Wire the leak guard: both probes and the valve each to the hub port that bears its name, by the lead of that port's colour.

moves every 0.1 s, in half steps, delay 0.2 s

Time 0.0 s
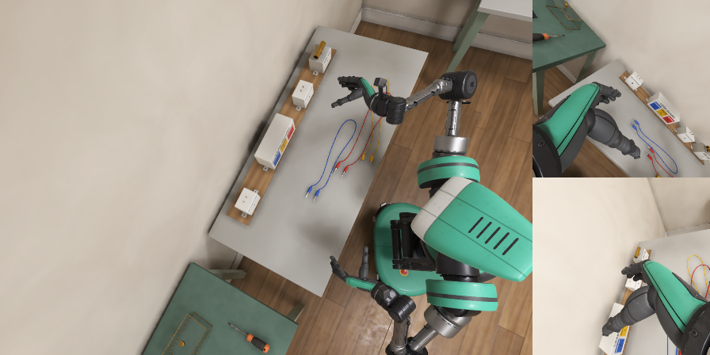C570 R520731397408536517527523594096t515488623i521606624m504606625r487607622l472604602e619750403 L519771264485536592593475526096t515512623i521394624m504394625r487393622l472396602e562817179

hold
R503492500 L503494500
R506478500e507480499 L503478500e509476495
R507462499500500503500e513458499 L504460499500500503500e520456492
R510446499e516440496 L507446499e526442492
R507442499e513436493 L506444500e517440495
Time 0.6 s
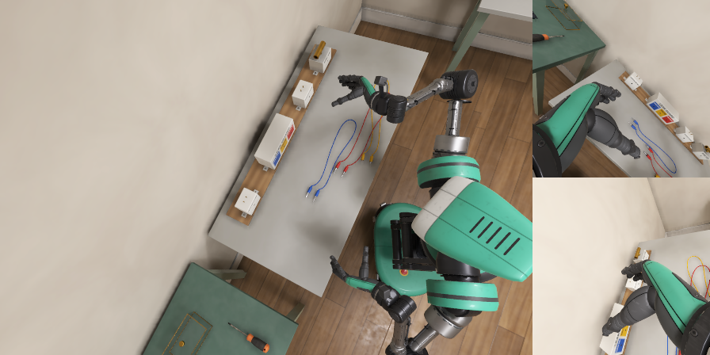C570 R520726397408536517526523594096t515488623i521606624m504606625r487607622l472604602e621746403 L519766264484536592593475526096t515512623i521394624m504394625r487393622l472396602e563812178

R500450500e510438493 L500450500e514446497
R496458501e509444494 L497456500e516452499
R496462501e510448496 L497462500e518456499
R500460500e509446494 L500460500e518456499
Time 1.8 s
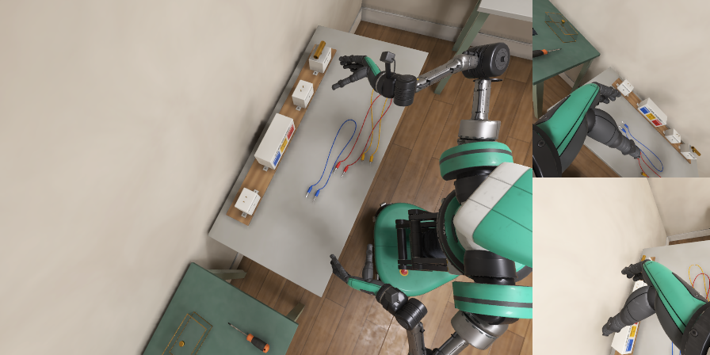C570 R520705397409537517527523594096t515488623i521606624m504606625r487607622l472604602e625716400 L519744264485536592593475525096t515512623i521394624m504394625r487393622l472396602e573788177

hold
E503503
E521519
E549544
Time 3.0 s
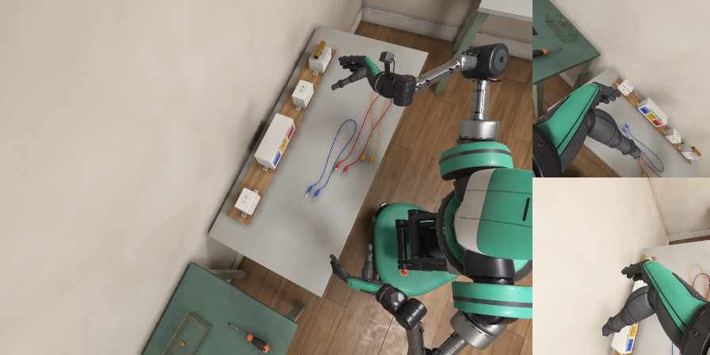C570 R520705397408536517527523594096t515488623i521606624m504606625r487607622l472604602e625716400 L519744264485536592593475525096t515512623i521394624m504394625r487393622l472396602e573787177

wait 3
Ri501500500r500495501
Rm501500500r500472499l501485506
Ri502500500m502500500r501440477l505454502
Rr502441452l507437478
Rr505466447l506453454
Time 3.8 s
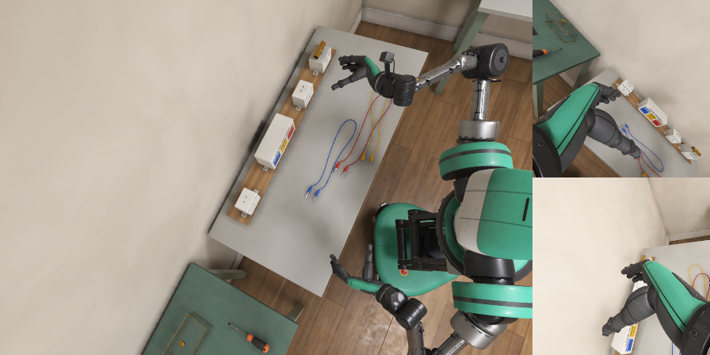C570 R520705397408536517527523594096t515488623i522605624m504606625r487598623l472601604e625716400 L519744264485536592593475525096t515512623i521394624m504394625r487393622l472396602e573787177

Rr503492468l504481457
Rr500500492l500500479
Rr500500498l501500496
Rr499501498l501500497
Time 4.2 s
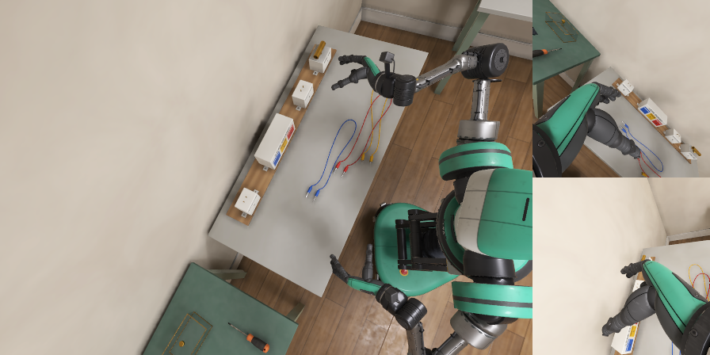C570 R520705397408536517527523594096t515488623i523606624m506606625r490540569l478538567e625716400 L519744264485536592593475525096t515512623i521394624m504394625r487393622l472396602e573787177

R499502503
R495506508501496502500l500500498
R488512513502494506500l500500499
R483518517503490507500e506526515
R477526519504486509500e509534518
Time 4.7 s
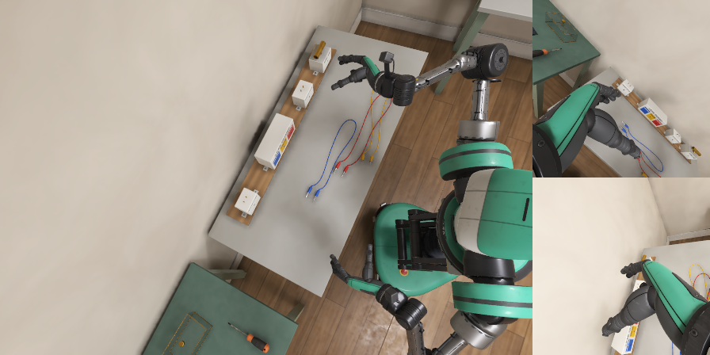C570 R519705398408536516525523594096t515488623i523606624m506606625r490541567l479539560e625718402 L519744264485536592593475525096t515512623i521394624m504394625r487393622l472396602e573787177

R470534516504482511500e506544521
R463542510504478511500e501556525
R455548496505472513500e497564525
R449554479506466517500e493578526
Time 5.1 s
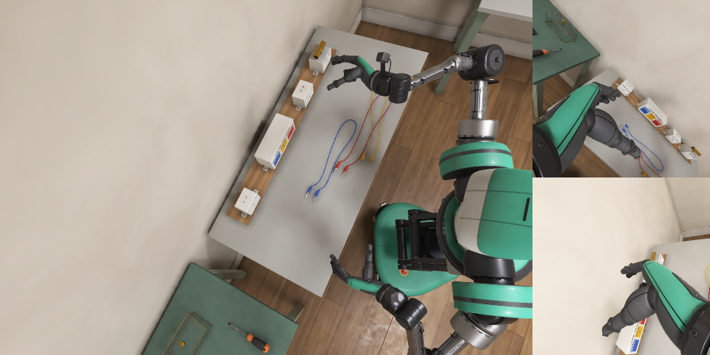C570 R513711402404528506513521597096t515488623i523606624m506606625r490541566l479539559e626727406 L519744264485536592593475525096t515512623i521394624m504394625r487393622l472396602e573787177

R447556463507462519500e483588524
R452548452509462518500e473594519
R456538453508470516500e465596514
R463526459508478516500e453600505
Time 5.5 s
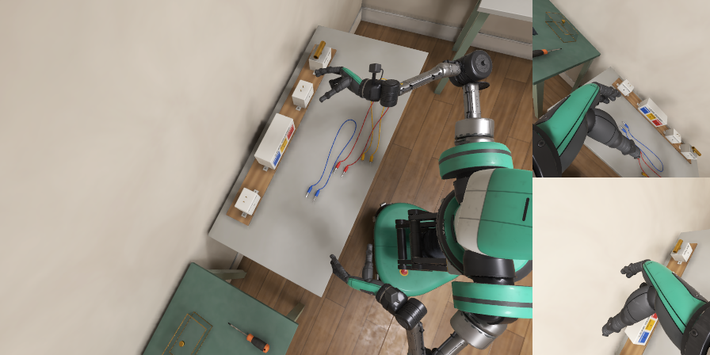C570 R503722396403517483486517598096t515488623i523606624m506606625r490541566l479539559e623745411 L519744264485536592593475525096t515512623i521394624m504394625r487393622l472396602e572787177

R466522466508484514500e449600496
R464522462508486516500e443604485
R459530456509488513500e442600477
R449574440513488501500e437604464
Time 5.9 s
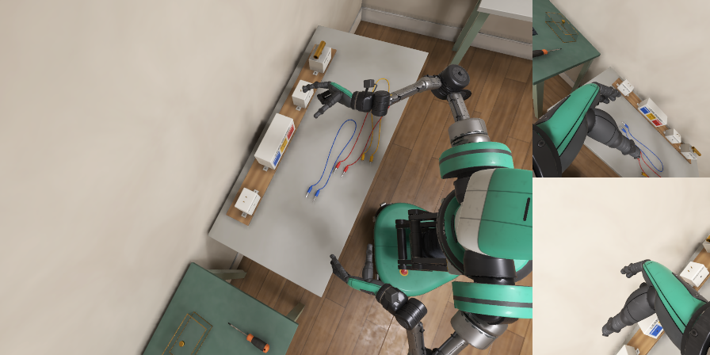C570 R495727387405508469469508595096t515488623i523606624m506606625r490541566l479539559e613765410 L519744264485536592593475525096t515512623i521394624m504394625r487393622l472396602e573787177

R438632412522488485500e436600452
R438680383532488471500e442590445
R454694357538484466500
R475684340539480468500
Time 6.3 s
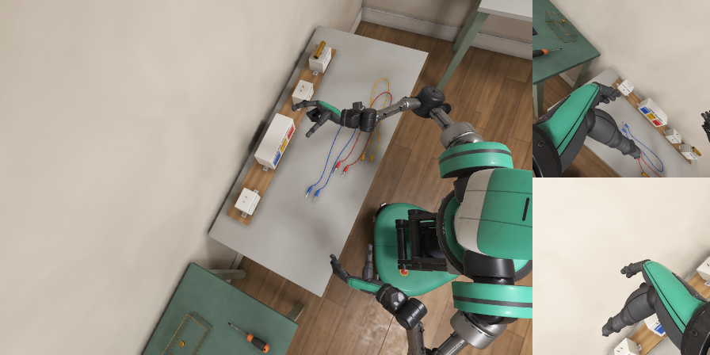C570 R485742375408513463462499593096t515488623i523606624m506606625r490541566l479539559e603781404 L519744264485536592593475526096t515512623i521394624m504394625r487393622l472396602e573787177

R496664328541476473500
R515642323541472478500e460554436
R532622321541470484500e464546439
R546602324541468489500e467540438
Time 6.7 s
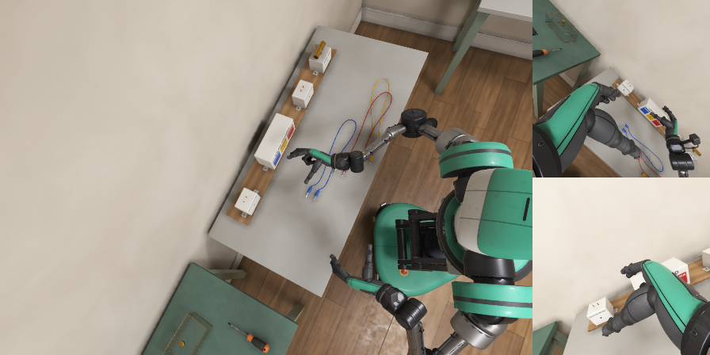C570 R479782343420543459448484584096t515488623i523606624m506606625r490541566l479539559e593797391 L519744264485536592593475526096t515512623i521394624m504394625r487393622l472396602e573787177

R557582330538468494500e473536435
R564564343535468497500e478530438
R570552358532470500500e482524443
R569538373527472504500e484520448
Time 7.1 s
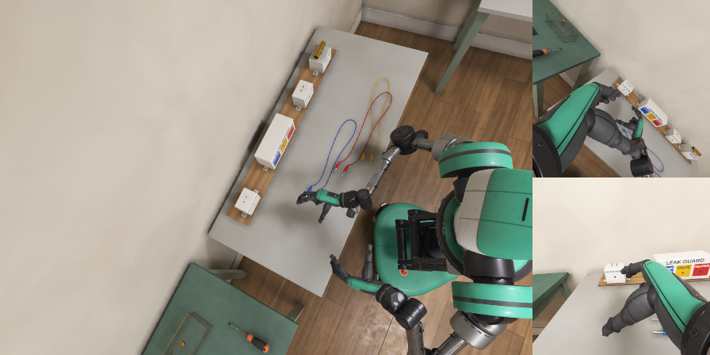C570 R490807302434563459429465560096t515488623i523606624m506606625r490541566l479539559e585807374 L519744264485536592593475525096t515512623i521394624m504394625r487393622l472396602e573787177

R567526391524474506500e487516456
R561518408520478507500e489514461
R554512423516482507500e492510467
R544508440513484506500
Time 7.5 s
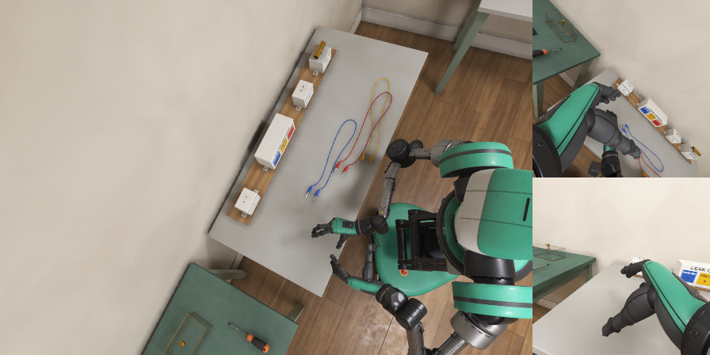C570 R504815277440570461420452537096t515488623i523606624m506606625r490541566l479539559e582811364 L519744264485536592593475525096t515512623i521394624m504394625r487393622l472396602e573787177

R534506459510488505500
R521502477505492502500
R509502490
hold
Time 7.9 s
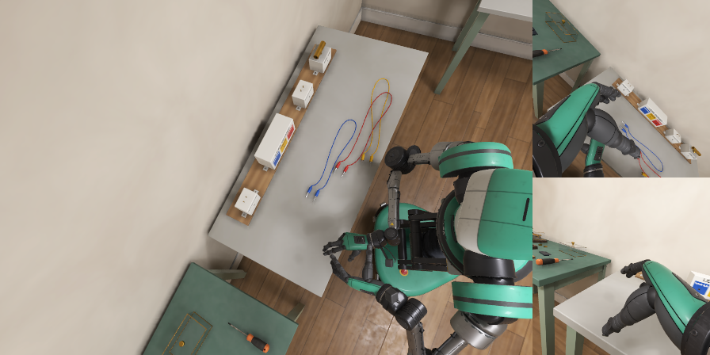C570 R512816266441571461420446526096t515488623i523606624m506606625r490541566l479539559e581812360 L519744264485536592593475525096t515512623i521394624m504394625r487393622l472396602e573787177

R500500500
hold
hold
B503498495
B509493484
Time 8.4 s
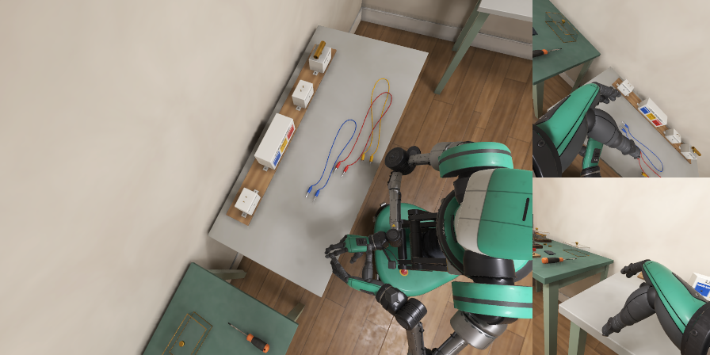C570 R513816265441571461419446524096t515488623i523606624m506606625r490541566l479539559e581812359 L519744264485536592593475525096t515512623i521394624m504394625r487393622l472396602e573787177

B518485469
B525478455
B531473445
B535470438
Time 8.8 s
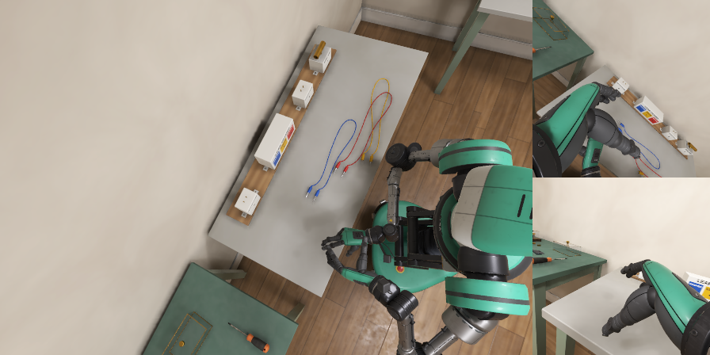C570 R506816279438571466422446530096t515488623i523606624m506606625r490541566l479539559e581812369 L513744278492535593595475518096t515512623i521394624m504394625r487393622l472396602e558787188

B537468434
B536468434
B534470438
B530474445
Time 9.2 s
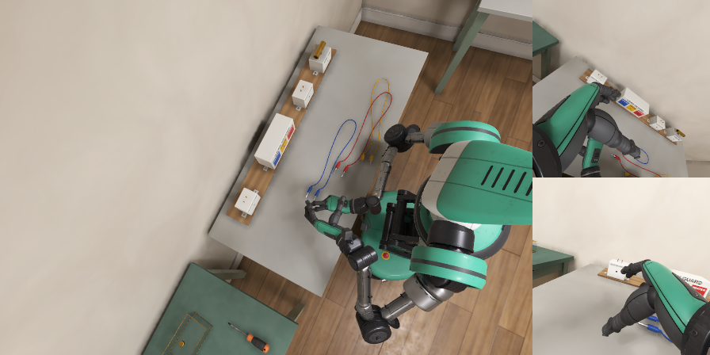C570 R495817312433571476427446543096t515488623i523606624m506606625r490541566l479539559e583812385 L501744310507536593597474502096t515512623i521394624m504394625r487393622l472396602e535787209

B524479456
B517486470
B509493485
hold
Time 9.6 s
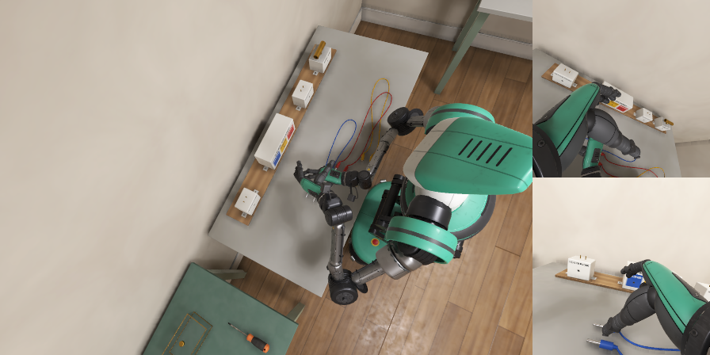C570 R490817344431571486434447553096t515488623i523606624m506606625r490541566l479539559e589812403 L495744341521536591596474488096t515512623i521394624m504394625r487393622l472396602e513787237

hold
hold
hold
hold
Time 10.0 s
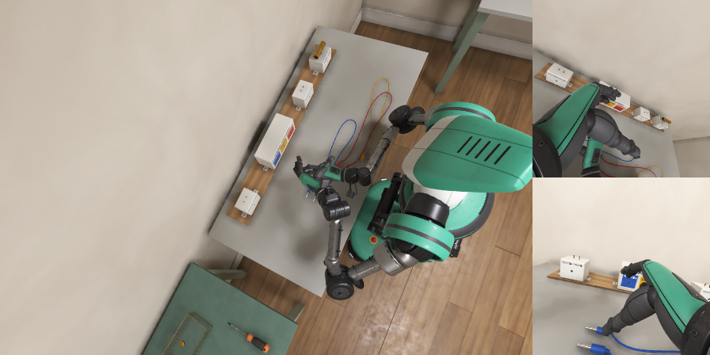C570 R490816346430571487435446554096t515488623i523606624m506606625r490541566l479539559e590812406 L496744343522536591596475486096t515512623i521394624m504394625r487393622l472396602e510787242

Rt500501501i500498501m500499500 L497500500
R501500499500500497500t500503501m500497500 L496500493
R500502497500500494500t500508502i500494502m500496501r500500499 L494500489
R499502499501500493500t500504501i500497501m500498500 L493502487
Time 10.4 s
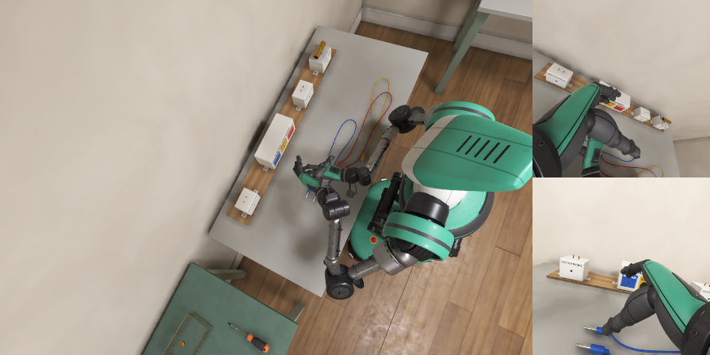C570 R490817347431571487435447554096t515489623i523604625m506605625r490541566l479539559e590812406 L495744343522536591596475486096t515512623i521394624m504394625r487393622l472396602e510787242

R499504501502500490500t500505501i500499500 L490504487
R499506501502500487500t500514502i500496501m500494500r500500498l500501499 L486504483
R499506499502500487500t500501500i501499500m500496500r500500501l500500501 L483506477
R499506499503500486500t500501499i501501499m500496500r500500501l500500501 L481506472
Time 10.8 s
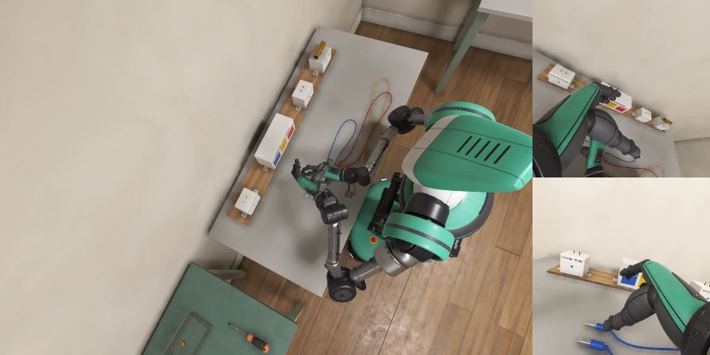C570 R490818346435575488432450554091t515495625i523600626m506603625r490541566l479539559e589812406 L493745340522536591596475486096t515512623i521394624m504394625r487393622l472396602e511788240

R497508500502500484500i501503498m500496499 L476508467
R497508500502502484500t500501499i500501498m500496500 L474508464
R497508500502502484500t500503500i500497498m500495500 L471510462
R497508500503500483500t500505500m501495500 L467510457
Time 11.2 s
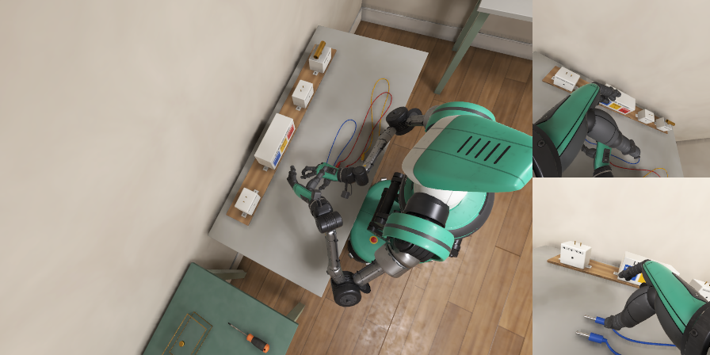C570 R490820346443582489427457553082t515499625i524595627m506596625r490541566l478539560e587812404 L489746334522536591596475486096t515512623i521394624m504394625r487393622l472396602e515790236

R499508499503500483500t500505500i500499499m501495500 L464512454
R499508499502500484500t500504500i500496500m500495500 L462512450
R497508500502500484500t500504500i500495500m500495500 L461512449
R497506500502500484500t500505500m500495500 L461512449
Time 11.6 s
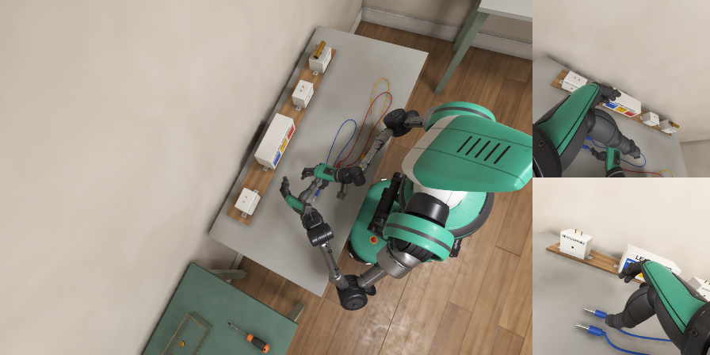C570 R490822346453588490423465553073t515504624i524592625m507591625r490541566l478539560e584811402 L481749325523536591596474486096t515512623i521394624m504394625r487393622l472396602e520794233

R497508500502500484500i500496500m500495500e479490493 L461512449
R497508500502502484500t500504500i500496500m500495500 L462512450
R499508499502502484500t500504500i500495500m500495500 L462512450
R497508500503500483500t500504500i500495500m500495500 L462512450
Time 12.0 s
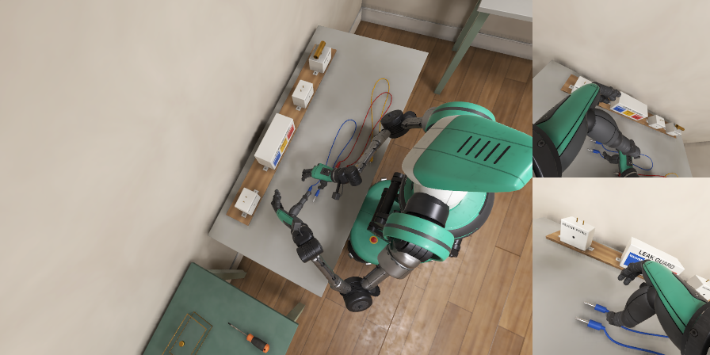C570 R489824346465593491419475553061t515509624i523586626m506584625r490541566l478539560e579810400 L472752313523536591596474486096t515512623i521394624m504394625r487393622l472396602e524797231

R497508500503500483500t500504500i500495500m500495500 L464512452
R499508499502500484500t500504500i500495500m500495500 L464510454
R499508499502500484500t500504500i500495500m500495500 L468510459
R497508500502500484500t500504500i500495500m500495500 L472508463
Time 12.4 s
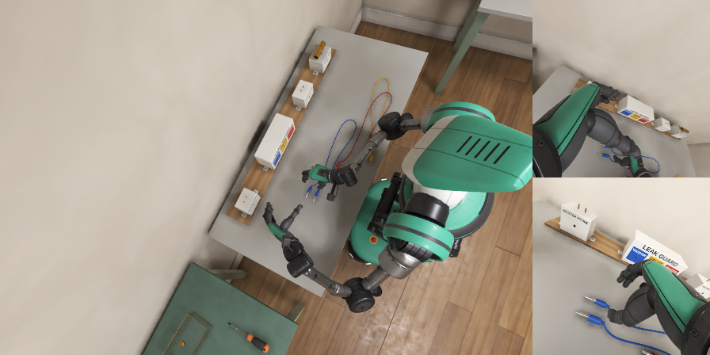C570 R489826346476597493417484553050t515514624i523579626m506577625r490541566l478539560e576809397 L464755302523536591596474486096t515512623i521394624m504394625r487393622l472396602e526798230

R497508500502500484500t500504500i500495500m500495500 L476508467
R497508500502500484500t500504500i500495500m500495500 L476508470
R499508499503500486500t500504500i500495500m500496500 L480506474
R499508499502500487500t500504500i500495500m500496500 L485504479
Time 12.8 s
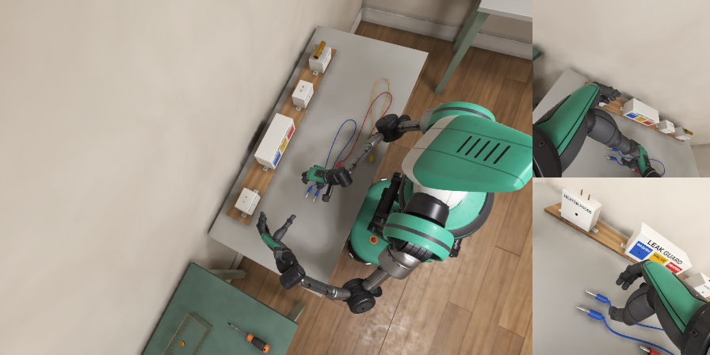C570 R489828346488599494415493553039t515518624i523573626m506571625r490541566l478539560e573807395 L459757295523536591596474486096t515512623i521394624m504394625r487393622l472396602e526797230

R499506499502502490500t500504500i500496500m500498500 L490502484
R499504501500500492500t500505500i500497500m500498500 L492502489
R500502500500500494500t500505500 L493502493
R500502500501500496500t500510498i500494499m500494499r500500498l501500499 L494502494
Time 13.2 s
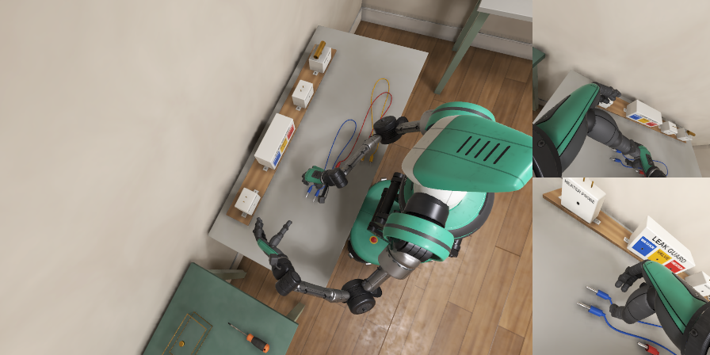C570 R489830345495600495415498553031t515522624i523568626m506568625r490541566l478539560e571807393 L456757292523536591596474486096t515512623i521394624m504394625r487393622l472396602e526797230

Rt501521494i499489497m500490496r500500497l501500497
R500500500t499500500i500501500m500501500r500499500l501500500
Rr500500501l500500501 L500498500
Rt499489503
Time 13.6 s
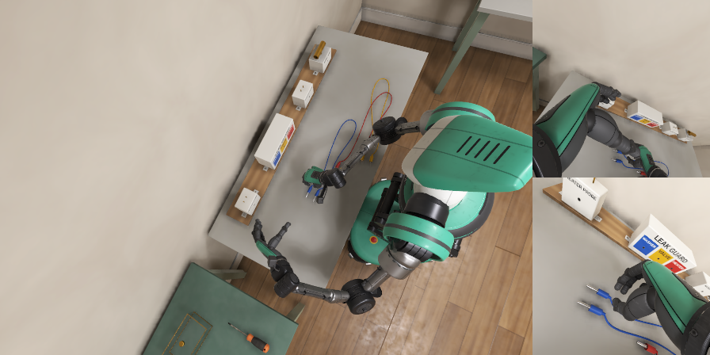C570 R489830346498600496415500553007t516538621i523560624m506560623r490540564l479539558e570806392 L455758291523536591596474486096t515512623i521394624m504394625r487393622l472396602e526796229

R499500501
R496508501
R492518500499498501500
R489536497499494501500
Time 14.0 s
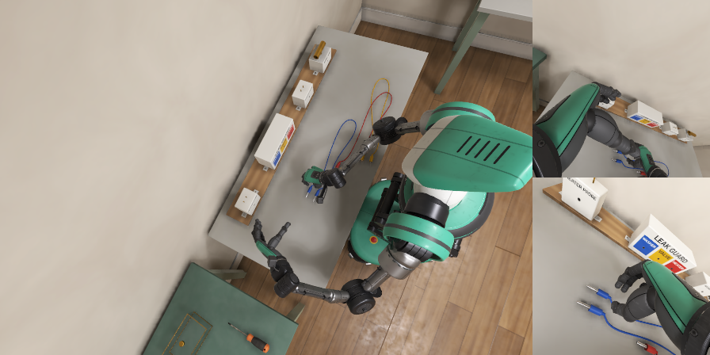C570 R489830346498600495415500553024t515527624i523567625m506567625r490540566l479539559e570806392 L455758291523536591596474486096t515512623i521394624m504394625r487393622l472396602e526796229

R486548500500494500500
R490542501500496500500
R496528499e504502504
R500514500 L501500499501500501500
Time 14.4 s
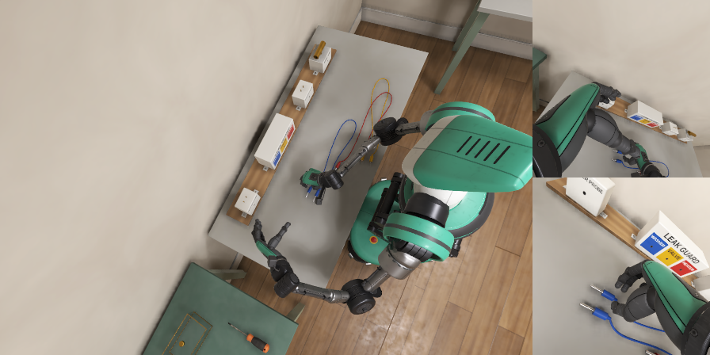C570 R486839345498600495413501550025t515527624i523567625m506567625r490540566l479539560e572808391 L455758291523536591596474486096t515512623i521394624m504394625r487393622l472396602e526796229

R500504500
hold
hold
hold
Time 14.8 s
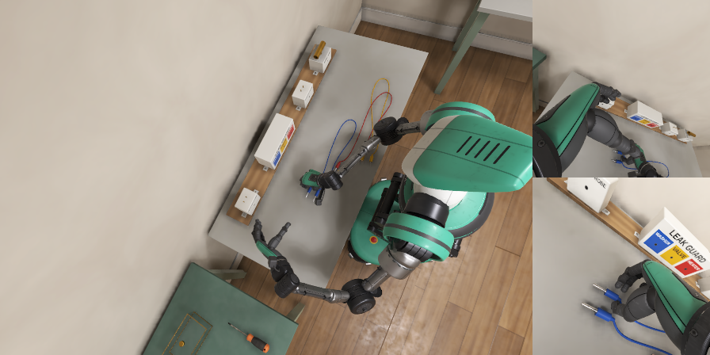C570 R486841345497600495413500550025t515527624i523567625m506567625r490540566l479539560e572807392 L455758290522536591596475486096t515512623i521394624m504394625r487393622l472396602e526797230

hold
R501498499
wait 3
R500500500
R500504500
R500508500
R501508501
R501508501
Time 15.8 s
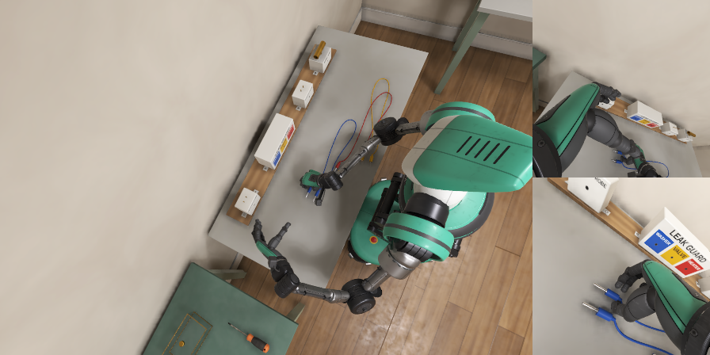C570 R486841345497600495413500550025t515527624i523567625m506567625r490540566l479539560e572808392 L455758290522536591596475486096t515512623i521394624m504394625r487393622l472396602e526797230

R500508500
R500508500
R501508499
R500508500
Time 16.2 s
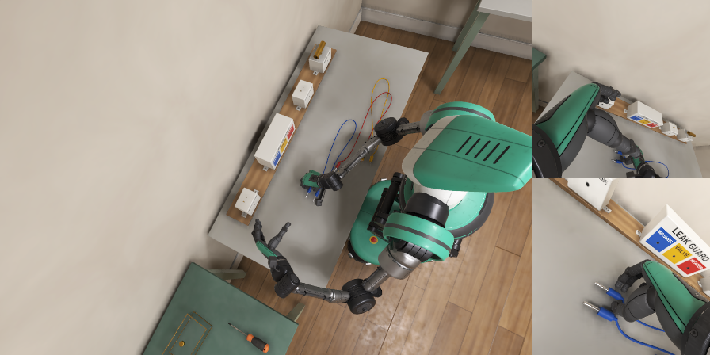C570 R486843345497600495413500550025t515527624i523567625m506567625r490540566l479539560e572808392 L455758290522536591596475486096t515512623i521394624m504394625r487393622l472396602e526797230

R500500500
hold
R500500500
hold
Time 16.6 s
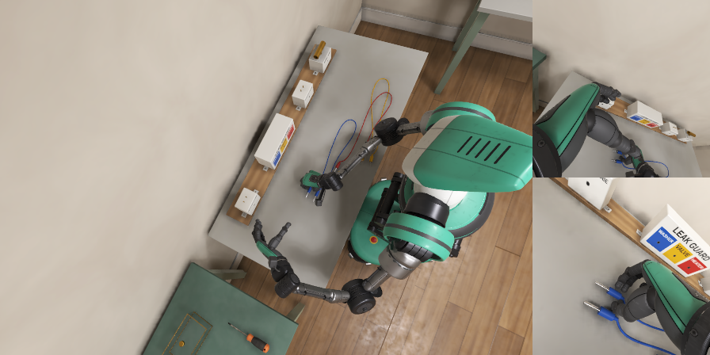C570 R486843345497600495413500550025t515527624i523567625m506567625r490540566l479539560e573808391 L456758290522536591596475486096t515512623i521394624m504394625r487393622l472396602e526797230

Rm500501501
hold
Rt500502500i500498500m500499501
R501506499t501506499m500498500
R501510499t501512497i500495499m500495498r500500497l501500498
R501512499t501515496i499493498m500493497l501500497
Rt501514496i499493498m500493498r500500497
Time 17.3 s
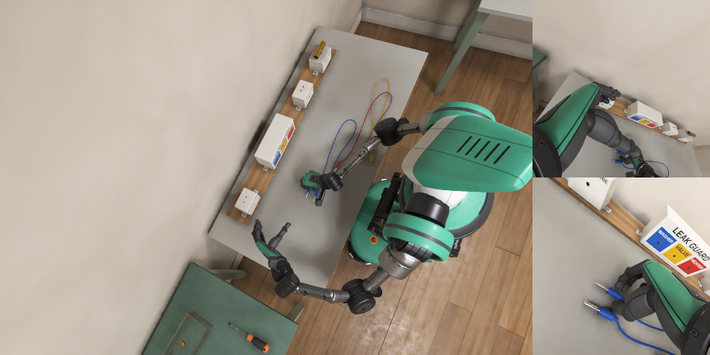C570 R486843345497600495413500550022t515529624i523566625m506566625r490540566l479539560e573808391 L455758290522536591596475486096t515512623i521394624m504394625r487393622l472396602e526797230

Rt501509497r500500497l501500497
Ri499493498m500495499r500500497
Ri499492498l501501498
Rr500500497l500500498
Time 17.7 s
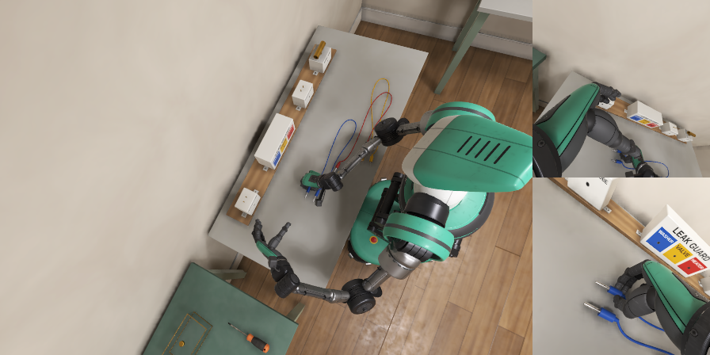C570 R485844345496600495413499550008t516539622i523564625m506561624r490540562l479539556e573808391 L455758290522536591596475486096t515512623i521394624m504394625r487393622l472396602e526797230

R504508499l500500498
Rt501508497m499495498r500501497l500500498
Rl500501498
hold
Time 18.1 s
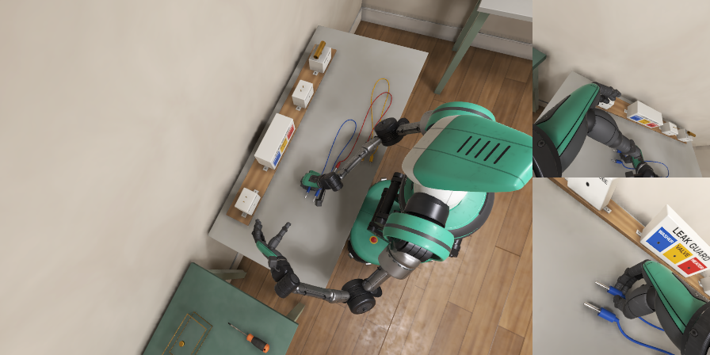C570 R486844345496600495413499550008t516539622i523563624m507561624r490540559l479539553e573808391 L455758290522536591596475486096t515512623i521394624m504394625r487393622l472396602e526797230

hold
R503500500r500501499l500501499
R503488500
R503466509500502503500
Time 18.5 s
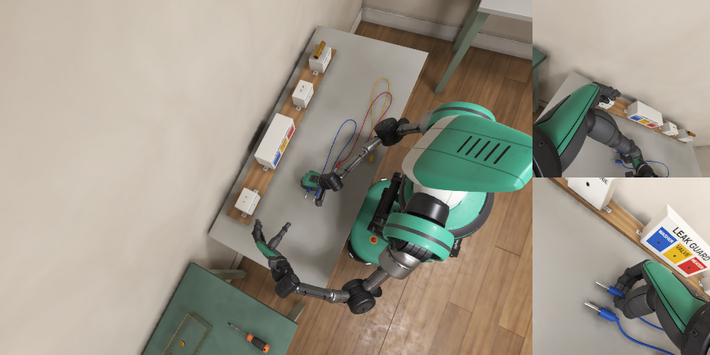C570 R486844345496600495413499550007t516539622i523563625m506560624r490541557l479540552e573808391 L455758290522536591596475486096t515512623i521394624m504394625r487393622l472396602e526797230

R507448524499508507500t500509497r499501499l500501500
R521450558498524516500
R536464591497538523500
R543470615498546530500e566516564
